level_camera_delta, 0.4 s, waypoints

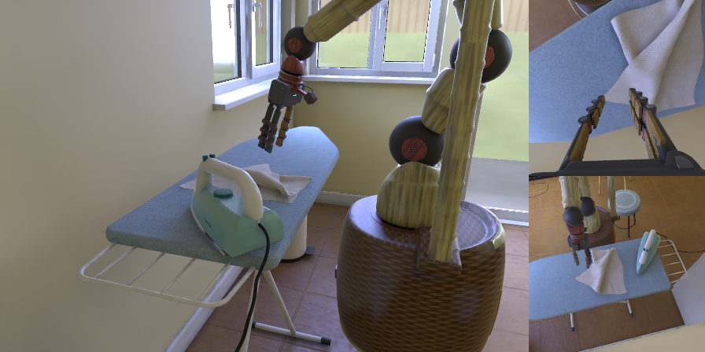R 24 282 1104, -23 95 19, -66 -1 -75, 50. Camera 1254, 0 33 94, 100 0 0

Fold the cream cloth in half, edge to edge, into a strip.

R491524556496512504500
